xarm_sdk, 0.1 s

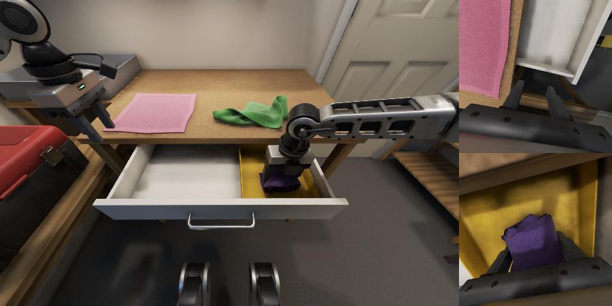R 389 -157 22, 0 0 -100, 1 -100 0, 80. L 414 310 188, 0 0 -100, -100 -1 0, 45. Base. Head 0 47. Camera 120 0 424, 68 0 -73, 0 -100 0
right.set_servo_cartesian([389.4, -156.6, 22.5, 179.9, 0.2, 0.8])
right.set_gripper_position(620)
left.set_servo_cartesian([414.1, 309.9, 188.0, 179.7, -0.2, -89.3])
left.set_gripper_position(346)
base.move(0.0, 0.0, 0.0)
head.move(0.0, 47.0)

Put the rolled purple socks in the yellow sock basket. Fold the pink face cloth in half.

right.set_servo_cartesian([389.3, -156.1, 22.8, 179.8, -0.3, 0.7])
right.set_gripper_position(693)
left.set_servo_cartesian([420.1, 318.9, 189.0, 180.0, 0.1, -89.4])
base.move(-0.3, -0.2, 0.0)
